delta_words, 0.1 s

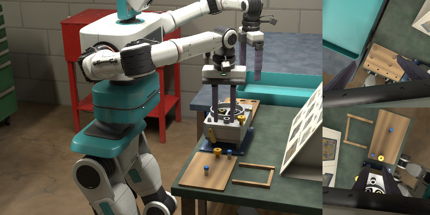R 173 654 1489, 1 100 0, -98 1 20, 38. L 317 646 1900, 0 100 0, 26 0 -97, 128. Base. Camera 794, -1 38 92, 100 4 0

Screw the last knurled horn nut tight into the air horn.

R left 9 down 13 near 6 ccw 22 L right 0 B500500500
